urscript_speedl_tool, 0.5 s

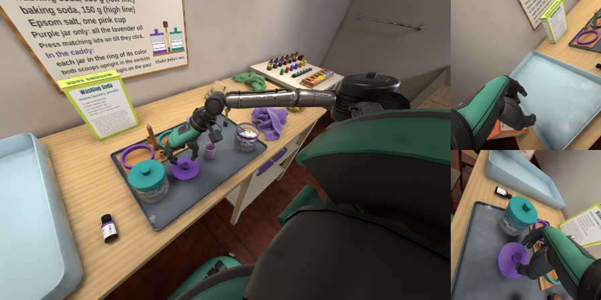R -103 420 336, 0 100 0, -98 0 -22, 42, tips 15 18 124, 24 75 125, 6 76 125, -10 41 66, -22 39 59. L -523 196 -77, 2 100 0, 45 -1 -89, 29, tips 15 -17 124, 15 -78 125, 6 -44 74, -10 -40 66, -22 -39 59. Base. Head -42 42. Camera 494, 6 73 68, 100 -8 0

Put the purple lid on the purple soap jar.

speedl(in_tool([-0.003, -0.003, 0.065, 0.00, 0.00, 0.00]), a=5) # right
rq_move(144) # right
set_thumb([0.000, 0.000, 0.000]) # right
set_index([0.000, 0.000, 0.000]) # right
set_middle([0.000, 0.000, 0.000]) # right
set_ring([0.000, 0.000, 0.000]) # right
set_little([0.000, 0.000, 0.000]) # right
speedl(in_tool([0.000, 0.000, 0.000, 0.00, 0.00, 0.00]), a=5) # left
rq_move(178) # left
set_thumb([0.000, 0.000, 0.000]) # left
set_index([0.000, 0.000, 0.000]) # left
set_middle([0.000, 0.000, 0.000]) # left
set_ring([0.000, 0.000, 0.000]) # left
set_little([0.000, 0.000, 0.000]) # left
set_base([0.000, 0.000, 0.000])
set_head([0.00, 0.00])
